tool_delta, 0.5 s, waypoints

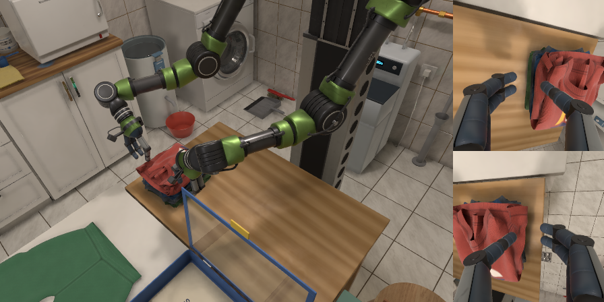R -342 812 824, 15 97 -20, -75 24 62, 38, tips 0 -28 146, 12 27 147, -12 27 147. L -173 811 679, -22 97 12, -73 -25 64, 38, tips 0 28 146, 12 -27 147, -12 -27 147. Base. Camera 909, -4 70 71, 100 5 0

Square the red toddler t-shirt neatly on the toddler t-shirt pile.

R492490474500500500499t500501500i500499500m500499500 L494506474500500500499t500500500i500501500m500500500 B500500500
